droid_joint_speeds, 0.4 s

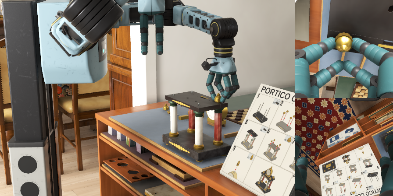R joints 128 73 -85 136 130 -109 -19, 268 -232 424, 0 0 -100, 0 100 0, 112, tips 19 -66 131, 19 66 131, -19 66 131, -19 -66 131. L joints 91 28 -97 91 -89 84 -167, 490 84 206, 0 0 -100, -65 76 1, 18, tips 18 16 130, 19 -17 130, -19 -6 127, -19 5 127. Torso joints 752. Base. Camera 276 -1463 603, -2 97 -25, 100 1 -2

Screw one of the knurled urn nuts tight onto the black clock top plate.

[0.00, 0.00, 0.00, 0.00, 0.00, 0.00, 0.00, 0.00, 0.000, 0.000, 0.000, 0.000, 0.000, 0.000, 0.000, 0.000, 0.000, 0.000, 0.000, 0.000, 0.00, 0.00, 0.00, 0.00, 0.00, 0.00, 0.02, 0.98, 0.000, 0.009, 0.005, 0.000, -0.013, 0.009, 0.000, -0.006, 0.004, 0.000, 0.006, 0.004, 0.000, 0.000, 0.000, 0.000]
